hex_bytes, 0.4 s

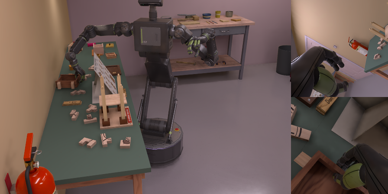R -583 903 2158, -34 94 -2, 93 34 10, 7, tips 15 36 124, 20 58 126, 4 58 125, -12 54 121, -27 55 109. L 289 564 1738, -22 73 -64, 72 57 40, 33, tips 15 -23 124, 24 -71 125, 6 -71 125, -10 -40 66, -21 -39 59. Base. Camera 952, -1 44 90, 100 3 0

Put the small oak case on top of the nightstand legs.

71A7253E07B18B08E0FFF8008008008008008008008008007FB80E8048008008008008047FB800800800A73800800800800800800800800800800800800800800800800800800
